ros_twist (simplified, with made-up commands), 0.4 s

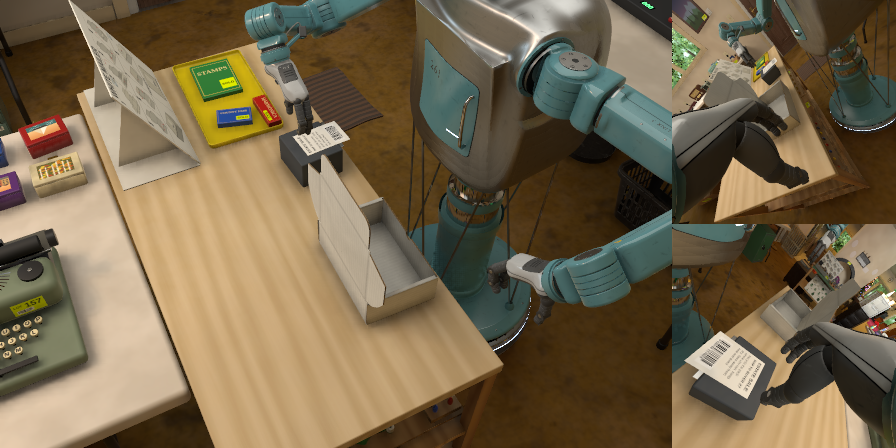R 413 -178 914, 0 0 -100, 0 100 0, 63, tips 15 8 126, 21 90 125, 4 83 126. L 293 470 958, 0 0 -100, -18 98 0, 70, tips 15 -4 125, 22 -89 125, 4 -89 125. Base. Camera 854 893 1899, -29 -58 -76, -89 45 -1

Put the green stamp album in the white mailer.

right_twist: {linear: {x: 0.000, y: 0.000, z: 0.000}, angular: {x: 0.00, y: 0.00, z: 0.00}}
right_gripper: {position: 0.096}
right_thumb: {thumb_x: 0.000, thumb_y: -0.058, thumb_z: -0.038}
right_index: {index_x: -0.001, index_y: 0.048, index_z: -0.031}
right_middle: {middle_x: 0.000, middle_y: 0.075, middle_z: -0.038}
left_twist: {linear: {x: 0.000, y: 0.000, z: 0.000}, angular: {x: 0.00, y: 0.00, z: 0.00}}
left_gripper: {position: 0.070}
left_thumb: {thumb_x: 0.000, thumb_y: 0.000, thumb_z: 0.000}
left_index: {index_x: 0.000, index_y: 0.000, index_z: 0.000}
left_middle: {middle_x: 0.000, middle_y: 0.000, middle_z: 0.000}
cmd_vel: {linear: {x: 0.000, y: 0.000}, angular: {z: 0.000}}
